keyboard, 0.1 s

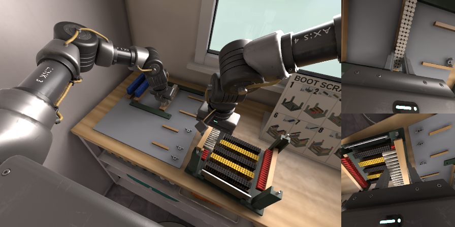R 137 461 301, 0 100 0, -85 0 52, 45. L -25 588 598, 15 94 31, 90 0 -43, 20. Base. Camera 630, 0 76 65, 100 0 0

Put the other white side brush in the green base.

R> f5 x10 L> x20
